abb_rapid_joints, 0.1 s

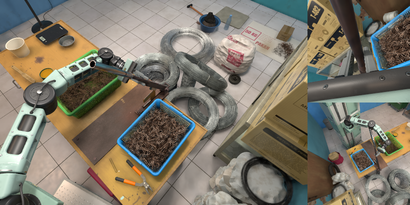R joints -29 87 -69 47 -4 73 -46, 899 -229 289, -2 -96 -28, -82 17 -55, 23. Torso joints 763. Camera 432 -508 996, 46 23 -86, 43 -90 -1
MoveAbsJ [-29.1,86.7,-68.6,46.6,-4.3,73.4,-45.8], vmax, fine, tool0;
g_MoveTo 22.8;
Set_torso [762.6];

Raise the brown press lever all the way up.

MoveAbsJ [-27.8,85.7,-68.3,45.7,-8.4,68.0,-55.2], vmax, fine, tool0;
g_MoveTo 22.0;
